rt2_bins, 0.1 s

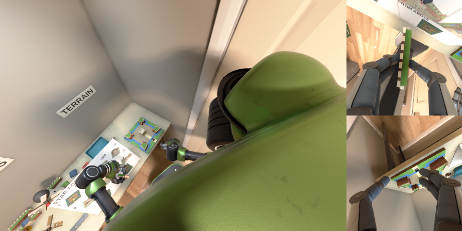R 315 -164 918, 55 14 -82, 7 97 22, 63, tips 0 -41 146, 12 40 147, -12 40 147. L 297 188 995, -35 -3 -94, 59 -78 -20, 13, tips 0 15 145, 12 -15 146, -12 -15 146. Base. Camera 82 -41 1809, 38 -31 -87, -62 -78 0

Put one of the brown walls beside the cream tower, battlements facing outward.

0 128 128 128 128 128 128 127 128 128 128 128 128 128 128 128 128 134 108 129 125 118 114 255 128 128 128 128 128 128 128 128 128 128 128 128
